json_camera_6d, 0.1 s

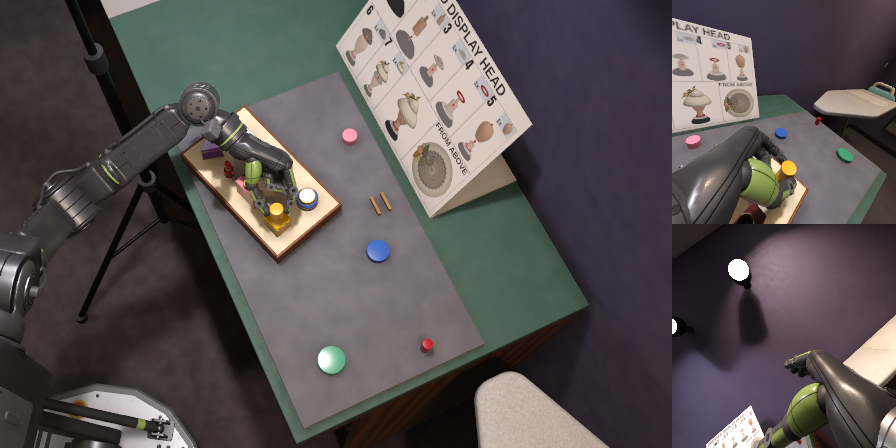R -149 425 984, 30 -87 39, 93 18 -33, 96, tips 15 -12 123, 21 106 124, 4 106 125, -13 107 122, -28 104 102. L -107 -28 1476, 9 94 33, -99 12 -7, 8, tips 15 -32 124, 15 -65 125, 7 -45 63, -10 -42 56, -22 -42 51. Base. Camera 1486, 3 -36 -93
{"right": {"position": [-0.149, 0.425, 0.984], "rotation": [-0.220, -0.458, -0.861, 0.927, 0.177, -0.331], "gripper": 0.096, "thumb": [0.015, -0.012, 0.123], "index": [0.021, 0.106, 0.124], "middle": [0.004, 0.106, 0.125], "ring": [-0.013, 0.107, 0.122], "little": [-0.028, 0.104, 0.102]}, "left": {"position": [-0.107, -0.028, 1.476], "rotation": [0.107, 0.317, -0.942, -0.990, 0.124, -0.071], "gripper": 0.008, "thumb": [0.015, -0.032, 0.124], "index": [0.015, -0.065, 0.125], "middle": [0.007, -0.045, 0.063], "ring": [-0.010, -0.042, 0.056], "little": [-0.022, -0.042, 0.051]}, "base": [0.000, 0.000, 0.000]}

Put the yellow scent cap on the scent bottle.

{"right": {"position": [-0.149, 0.425, 0.984], "rotation": [-0.221, -0.457, -0.861, 0.927, 0.177, -0.332], "gripper": 0.096, "thumb": [0.015, -0.012, 0.123], "index": [0.021, 0.106, 0.124], "middle": [0.004, 0.106, 0.125], "ring": [-0.013, 0.107, 0.122], "little": [-0.028, 0.104, 0.102]}, "left": {"position": [-0.107, -0.027, 1.481], "rotation": [0.107, 0.317, -0.942, -0.990, 0.124, -0.071], "gripper": 0.000, "thumb": [0.016, -0.047, 0.119], "index": [0.017, -0.051, 0.120], "middle": [0.007, -0.045, 0.063], "ring": [-0.011, -0.042, 0.056], "little": [-0.021, -0.042, 0.051]}, "base": [0.000, 0.000, 0.000]}
